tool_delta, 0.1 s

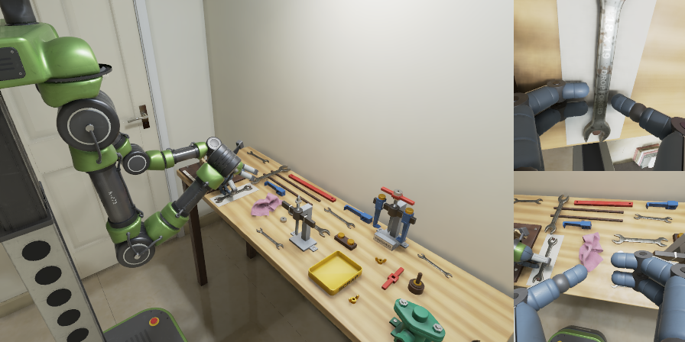R -41 570 980, 51 64 58, 75 0 -66, 25, tips 0 -21 130, 12 20 130, -12 20 131. L -141 825 1210, 12 98 -16, 58 -20 -79, 23, tips 0 21 129, 12 -19 129, -12 -19 129. Base. Camera 1679, -1 50 87, 100 2 0

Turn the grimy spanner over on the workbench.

R500500501500500500501t500499500i500500501m500500500 L500501501499500500492t500495500i500503502m500503502 B500500500
